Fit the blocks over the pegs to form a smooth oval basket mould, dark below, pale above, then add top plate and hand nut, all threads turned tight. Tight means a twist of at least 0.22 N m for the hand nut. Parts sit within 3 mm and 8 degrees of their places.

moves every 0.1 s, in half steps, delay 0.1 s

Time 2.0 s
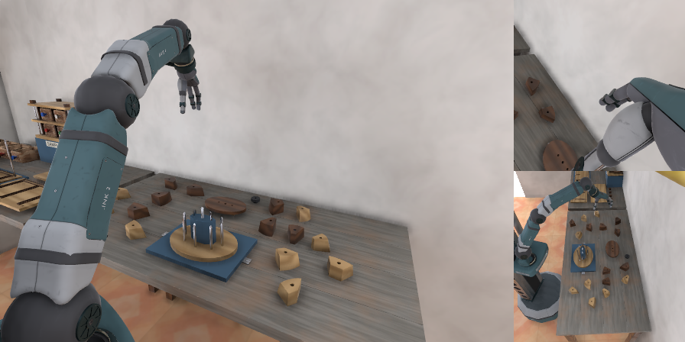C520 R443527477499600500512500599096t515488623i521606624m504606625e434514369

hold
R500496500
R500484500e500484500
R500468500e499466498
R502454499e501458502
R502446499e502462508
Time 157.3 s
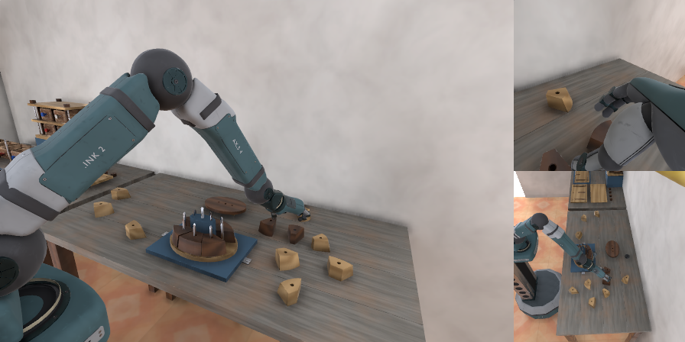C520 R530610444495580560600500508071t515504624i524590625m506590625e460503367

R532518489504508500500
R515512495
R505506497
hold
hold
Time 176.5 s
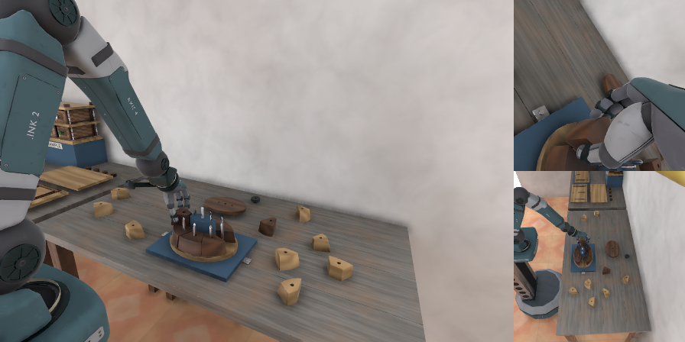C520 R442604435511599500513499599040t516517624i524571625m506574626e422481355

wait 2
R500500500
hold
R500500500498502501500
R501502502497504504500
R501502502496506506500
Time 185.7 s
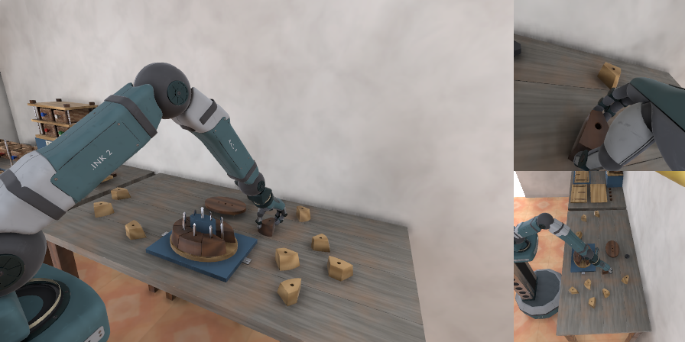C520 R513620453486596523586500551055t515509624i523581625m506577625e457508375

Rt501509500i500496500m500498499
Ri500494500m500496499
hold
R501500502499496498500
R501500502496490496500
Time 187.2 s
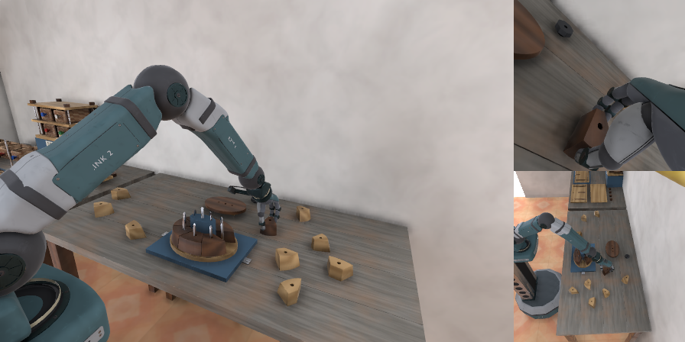C520 R513620453508600496553499585051t515512624i525581625m506576625e456509377

R495502503490470480500
R494502501492470479500
R496502500491470478500
R496502500493472477500
R496502500494474479500
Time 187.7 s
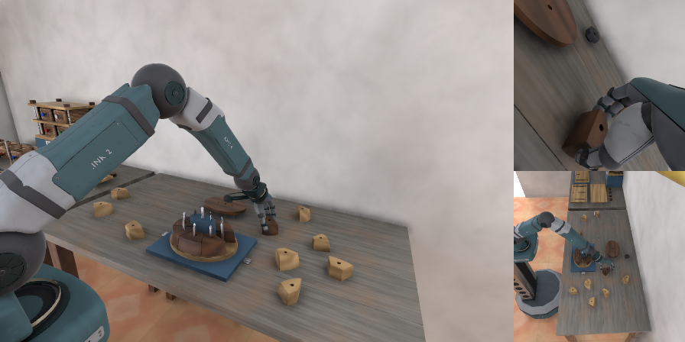C520 R513620453529596493528499596051t515512624i525581625m506577625e455508377

R496502500494476479500
R497502499496482482500
R497502499498488487500
hold
hold
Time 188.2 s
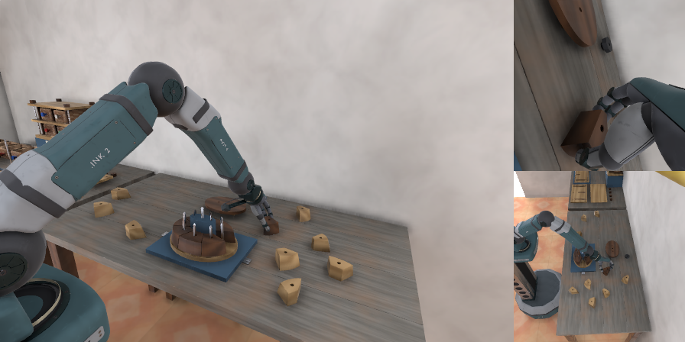C520 R512620453544590496511499599052t515512624i525581625m506577625e454508378

hold
Rt500504500i499497500m501499500
Rt501500500i500499500m500499500
Rt500498500i500502500m500502500
Rt500496500i500504500m500504500
Rt500494500i500506500m500510500
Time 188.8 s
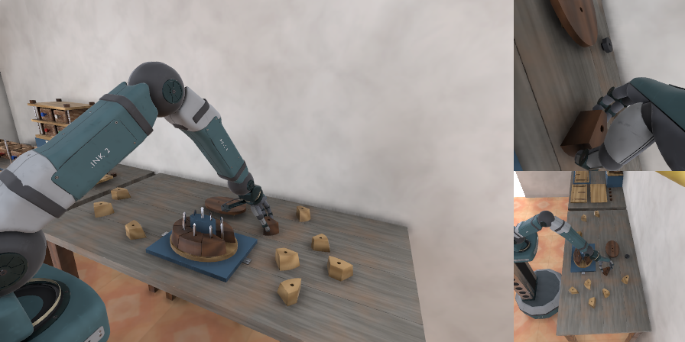C520 R512621453544590496511500599055t515511624i525583625m506578626e454508378

Ri499505500
Rt500498500i499501500m500505500
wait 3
Rt500501500m501500500
hold
hold
R500490500
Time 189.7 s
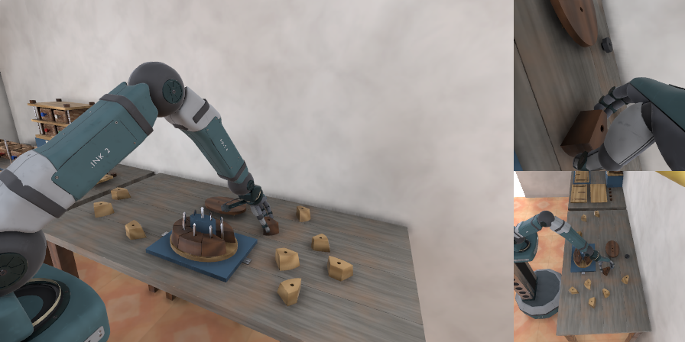C520 R512620453544590496511500599065t515507624i524587625m507587626e454508378

R500480500
R500470500
R500466500
R500468500
R500476500
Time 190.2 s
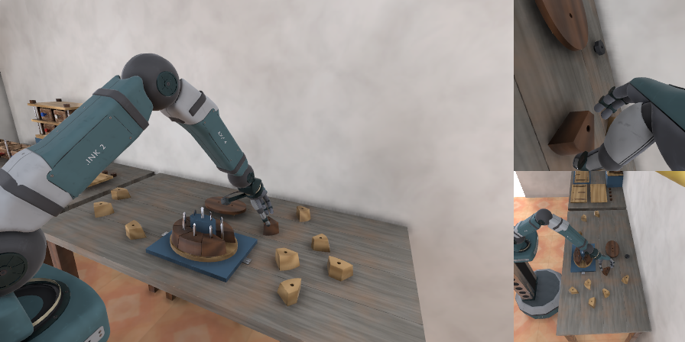C520 R512614453544590496511499599065t515507624i524587625m507587626e452504376

hold
R502496499
hold
hold
B501500500
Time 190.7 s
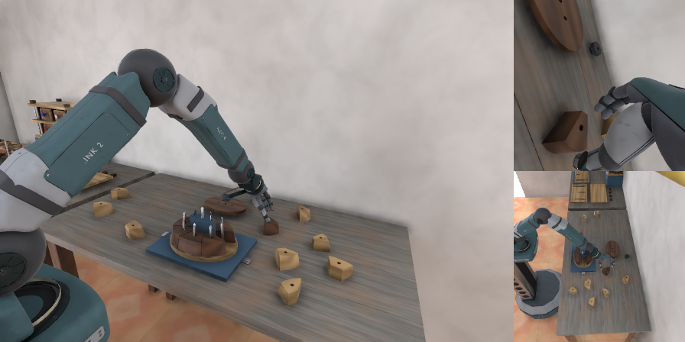C520 R513612453544590496511500599065t515507624i524587625m507587626e451503374

B509500500
B524500500
B540500500
B548500500
B548500500
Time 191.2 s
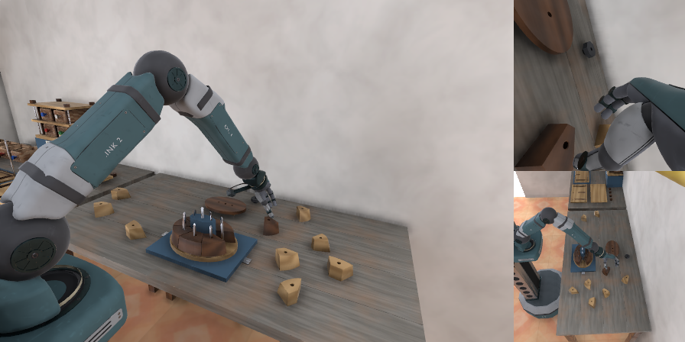C520 R517612464544590496511499599065t515507624i524587625m507587626e455503383

R499498498 B540500500
B527500500
hold
hold
hold
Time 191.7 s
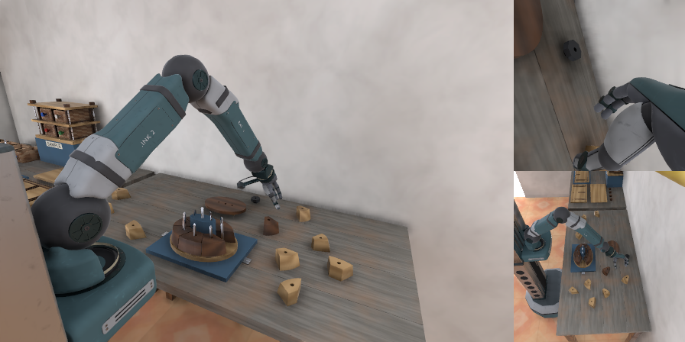C520 R522612478544590495511500599065t515507624i524587625m507587626e461503400

hold
hold
hold
hold
B494500500
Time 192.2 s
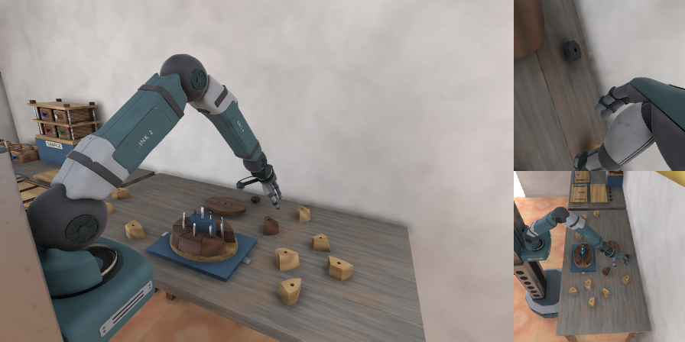C520 R522611478544590496511499599065t515507624i524587625m507587626e461503399

B480500500
B464500500
B453500500
B451500500
B457500499
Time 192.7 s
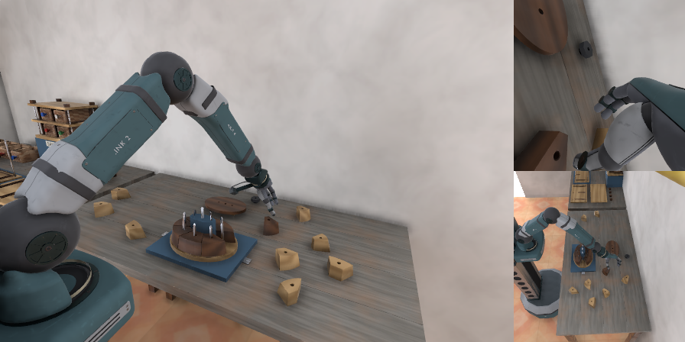C520 R516611463544590496511500599065t515507624i524587625m507587626e456503387

B470500499
B487500500
hold
hold
hold
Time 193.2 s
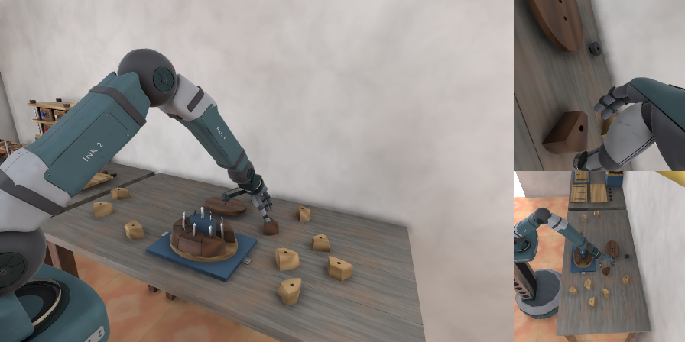C520 R513612453544590496511500599065t515507624i524587625m507587626e451503374

hold
hold
hold
B504500500
B516500500
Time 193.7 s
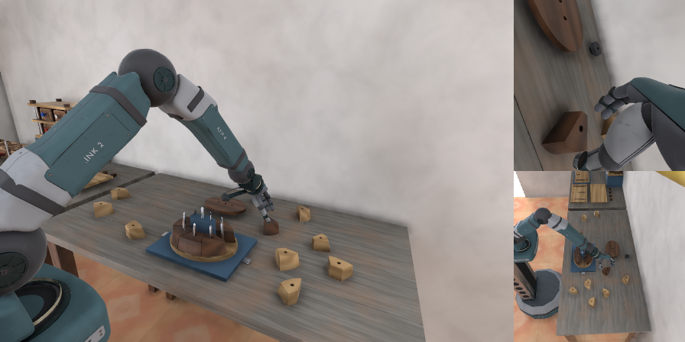C520 R513612453544590496511499599065t515507624i524587625m507587626e451503375

B533500500
B545500500
B550500500
B546500500
B535500500
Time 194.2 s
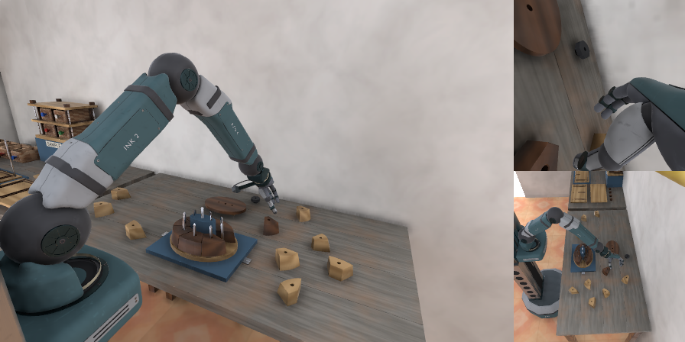C520 R520612472544590496511500599065t515507624i524587625m507587626e458503391

B518500500
hold
hold
hold
hold
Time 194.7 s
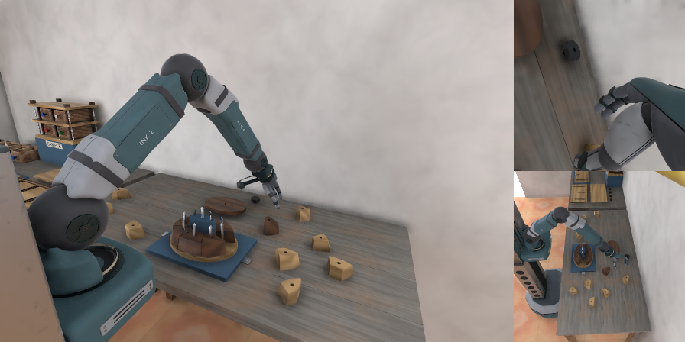C520 R522611478544590496511499599065t515507624i524587625m507587626e461503400

hold
hold
B498500500
B488500500
B472500500
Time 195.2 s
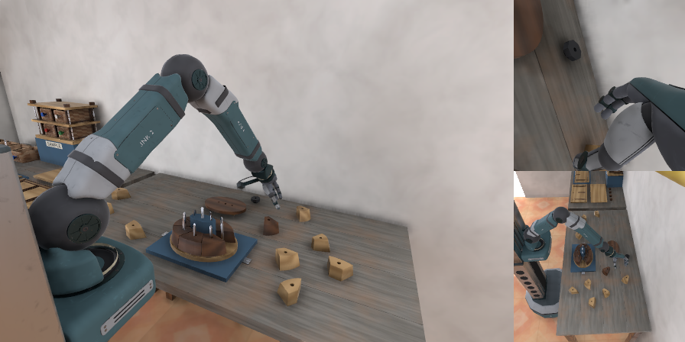C520 R522612478544590496511500599065t515507624i524587625m507587626e461503399

B458500500
B450500500
B452500501
B461500501
B477500500
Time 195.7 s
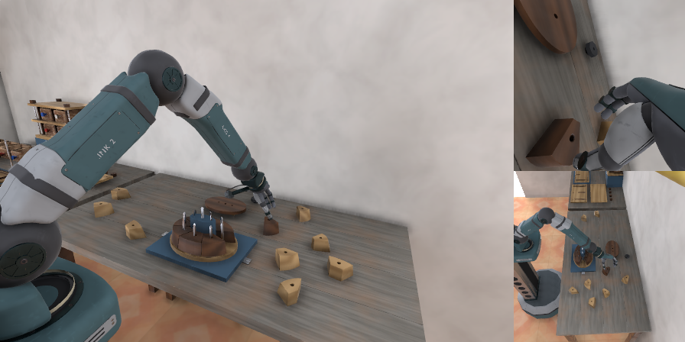C520 R514611456544590496511499599065t515507624i524587625m507587626e453503380

hold
hold
hold
hold
hold
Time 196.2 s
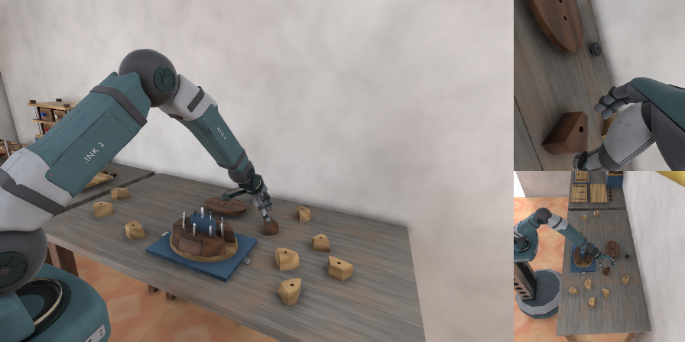C520 R513612453544590496511500599065t515507624i524587625m507587626e451503375

hold
B501500500
B508500500
B523500500
B538500500
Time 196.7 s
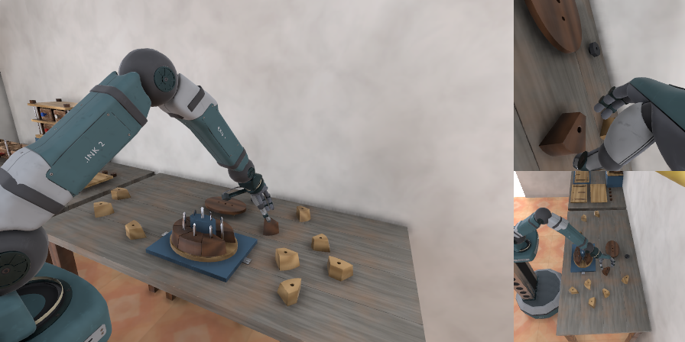C520 R513611455544590496511499599065t515507624i524587625m507587626e452503376

B548500500
B549500500
B541500500
B526500500
hold
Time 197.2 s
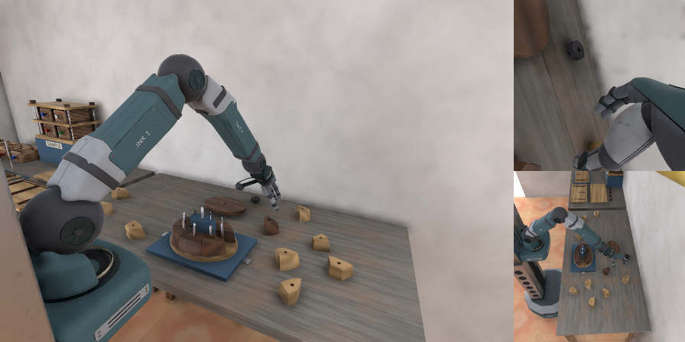C520 R522612477544590495511500599065t515507624i524587625m507587626e460503397

hold
hold
hold
hold
hold
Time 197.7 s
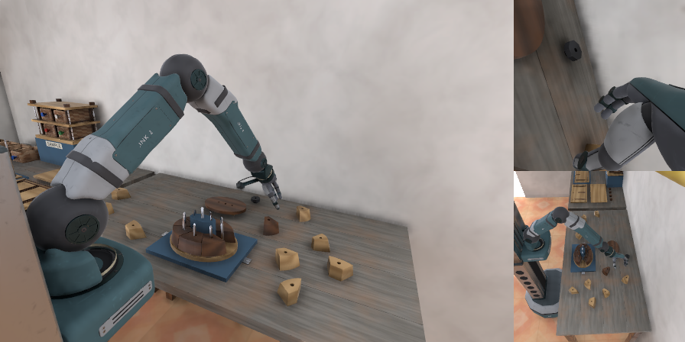C520 R522612478544590496511500599065t515507624i524587625m507587626e461503399

hold
B494500500
B480500500
B464500500
B453500500
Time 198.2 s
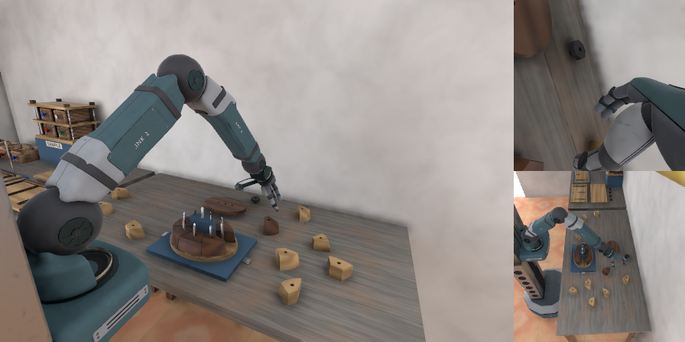C520 R520612473544590495511500599065t515507624i524587625m507587626e459503396

B451500500
B458500500
B471500500
hold
hold
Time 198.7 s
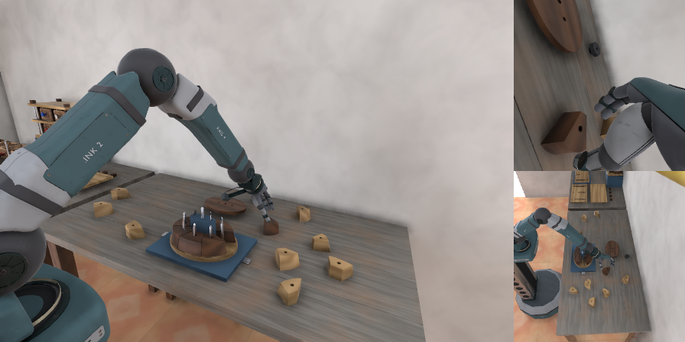C520 R512611453544590496511499599065t515507624i524587625m507587626e451503375

hold
hold
hold
hold
hold
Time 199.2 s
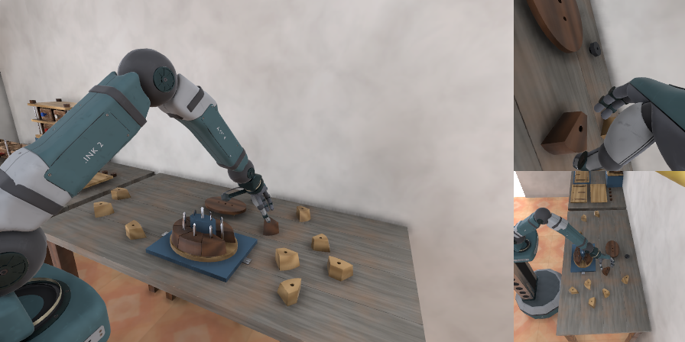C520 R513611453544590496511499599065t515507624i524587625m507587626e451503375

B505500500
B518500500
B534500500
B546500500
B549500500
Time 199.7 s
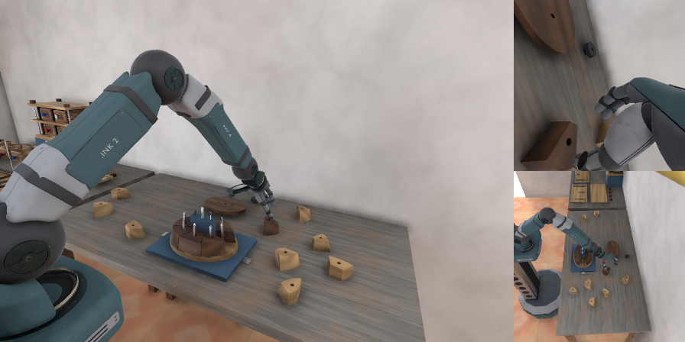C520 R516611463544590496511499599065t515507624i524587625m507587626e454503381

B544500500
B532500500
B515500500
hold
hold
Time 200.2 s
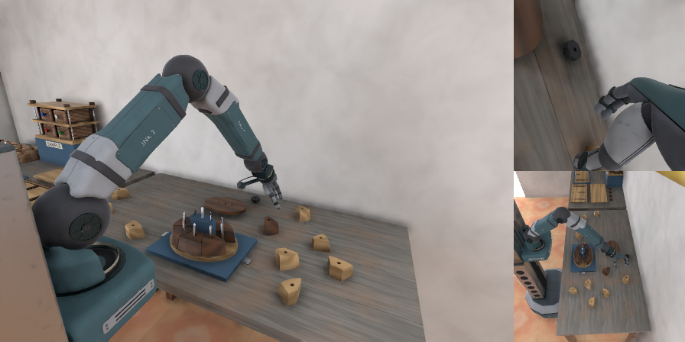C520 R522612479544590495511500599065t515507624i524587625m507587626e461503400

hold
hold
hold
hold
B497500500
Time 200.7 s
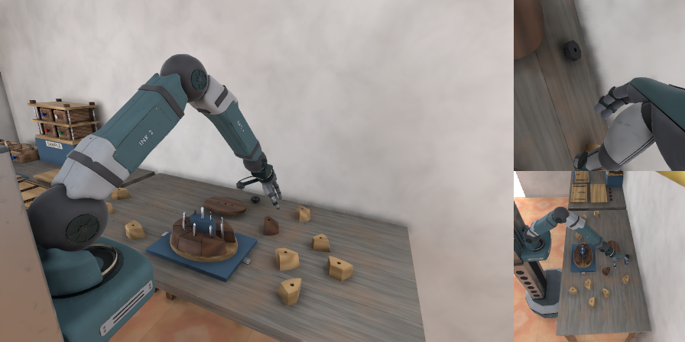C520 R522612478544590496511499599065t515507624i524587625m507587626e461503399

B485500500
B469500500
B456500500
B450500500
B453500500
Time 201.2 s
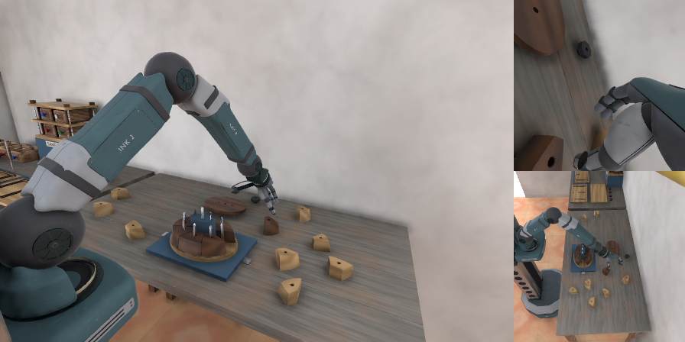C520 R517611465544590496511500599065t515507624i524587625m507587626e457503389

B464500500
B481500500
hold
hold
hold
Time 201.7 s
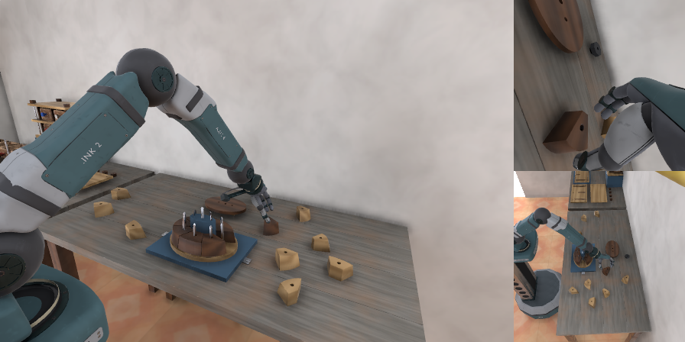C520 R512612453544590496511499599065t515507624i524587625m507587626e451503374

hold
hold
hold
B502500500
B511500500
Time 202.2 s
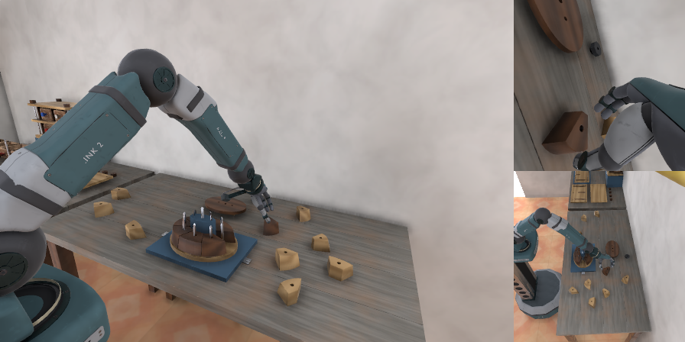C520 R512612453544590496511500599065t515507624i524587625m507587626e451503374

B526500500
B540500500
B548500500
B548500500
B539500500
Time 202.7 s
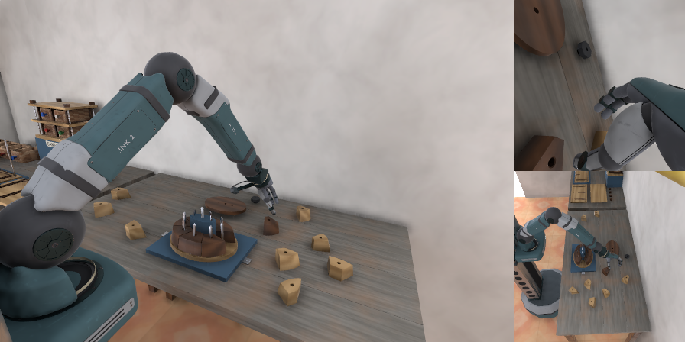C520 R519612470544590496511500599065t515507624i524587625m507587626e457503389

B525500500
hold
hold
hold
hold
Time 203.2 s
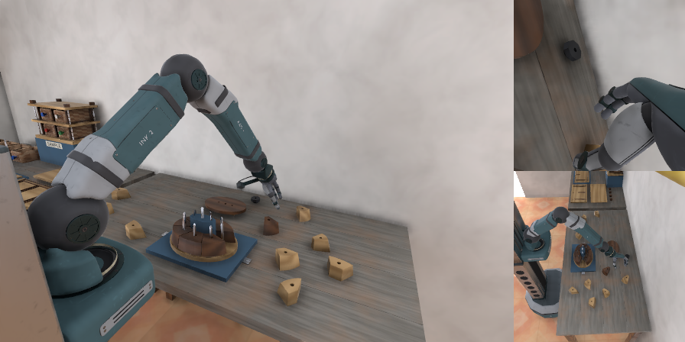C520 R522611478544590496511499599065t515507624i524587625m507587626e461503399

hold
hold
hold
B493500500
B479500500
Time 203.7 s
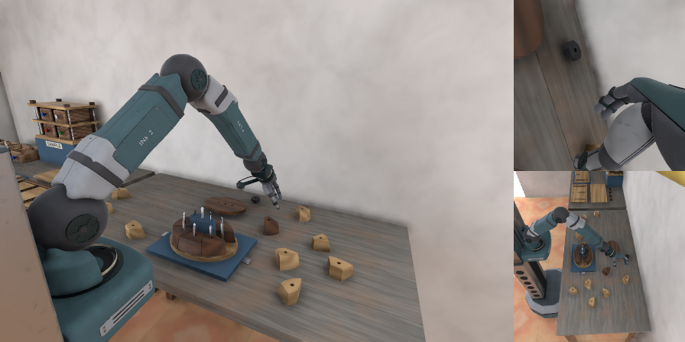C520 R522612478544590496511500599065t515507624i524587625m507587626e461503399

B463500500
B453500501
B450500501
B456500500
B468500500
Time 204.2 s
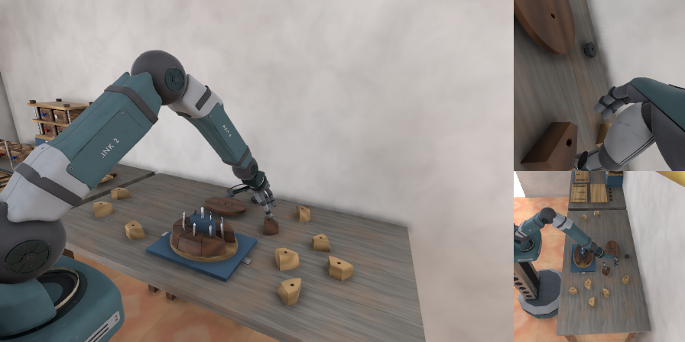C520 R514611458544590496511499599065t515507624i524587625m507587626e454503382

B485500500
hold
hold
hold
hold
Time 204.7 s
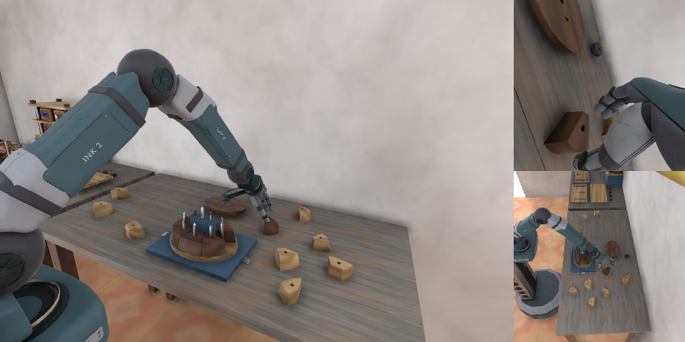C520 R512612453544590496511500599065t515507624i524587625m507587626e451503374

hold
hold
B503500500
B515500500
B531500500
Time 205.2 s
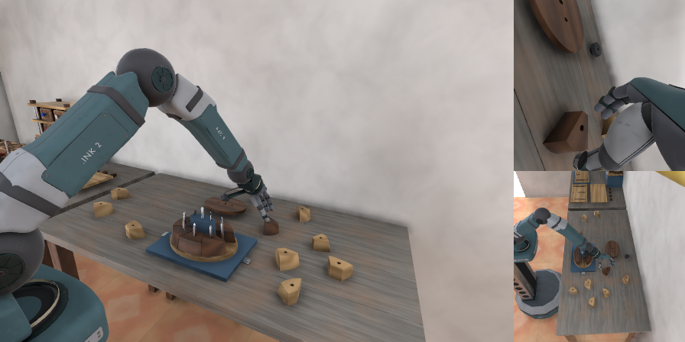C520 R512611453544590496511499599065t515507624i524587625m507587626e451503374

B544500500
B549500500
B546500501
B536500501
B520500500
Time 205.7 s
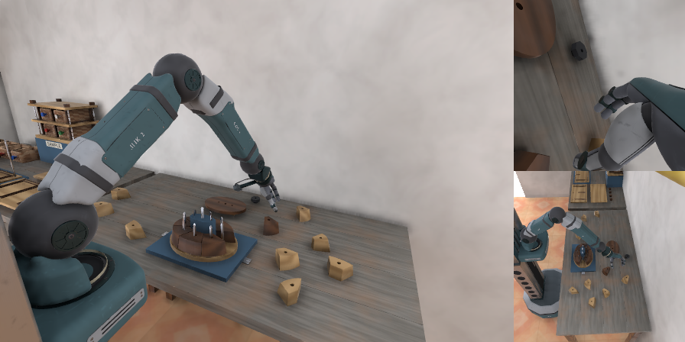C520 R520612475544590496511500599065t515507624i524587625m507587626e459503394

hold
hold
hold
hold
hold
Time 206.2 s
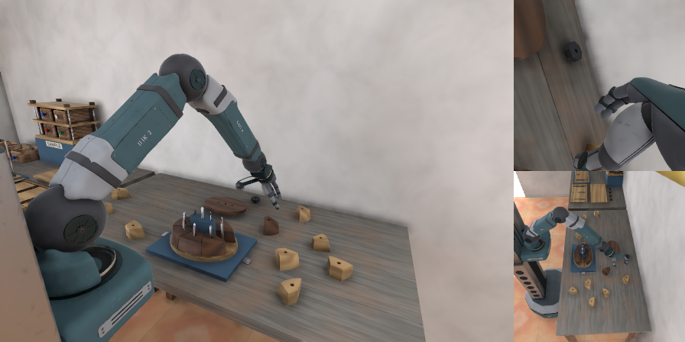C520 R521612478544590496511500599065t515507624i524587625m507587626e460503399

hold
R500498496504506503500t500496500i500503500m500504500
R500498491506512508500
R500494482512522514500
R498492474518530518500
